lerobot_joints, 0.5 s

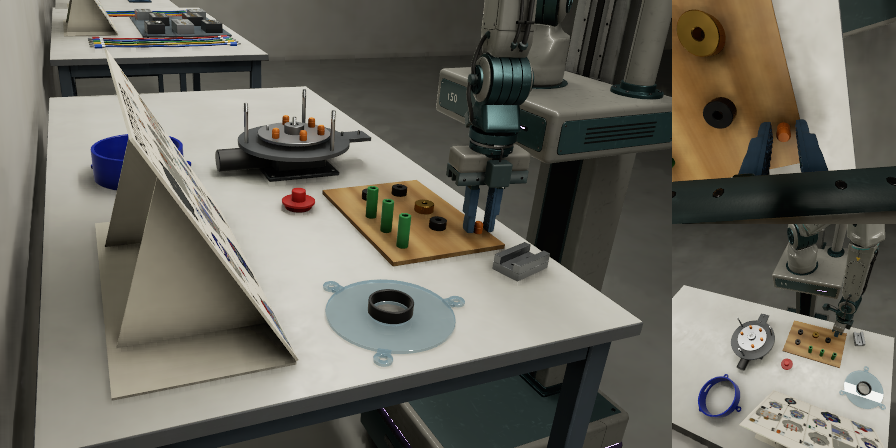R joints -41 44 5 131 -32 7 -3, 316 254 24, 0 0 -100, -98 19 0, 23. Torso joints 611. Base. Camera 897 982 431, -38 -82 -42, -92 40 4
{"j1.pos": -40.5, "j2.pos": 43.6, "j3.pos": 4.9, "j4.pos": 130.9, "j5.pos": -32.3, "j6.pos": 6.6, "j7.pos": -2.8, "grip.pos": 21, "t1.pos": 611.4, "forward.pos": 0.0, "left.pos": 0.0, "turn_left.pos": 0.0}

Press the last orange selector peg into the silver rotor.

{"j1.pos": -40.5, "j2.pos": 43.6, "j3.pos": 4.9, "j4.pos": 130.9, "j5.pos": -32.3, "j6.pos": 6.7, "j7.pos": -2.8, "grip.pos": 0, "t1.pos": 611.3, "forward.pos": 0.0, "left.pos": 0.0, "turn_left.pos": 0.0}
